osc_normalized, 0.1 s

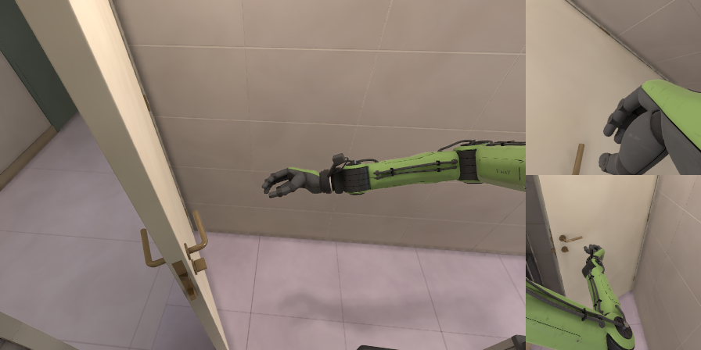R 532 -369 1119, 81 57 -15, 51 -80 -30, 20, tips 15 29 124, 24 65 125, 6 64 125, -10 40 65. Camera 482 115 1686, 10 -69 -72, -99 -12 -2

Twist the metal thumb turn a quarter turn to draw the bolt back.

[0.056, 0.051, -0.068, 0.162, -0.002, -0.102, 0.53, 0.000, 0.000, 0.000, 0.000, 0.000, 0.000, 0.000, 0.000, 0.000, 0.000, 0.000, 0.000]
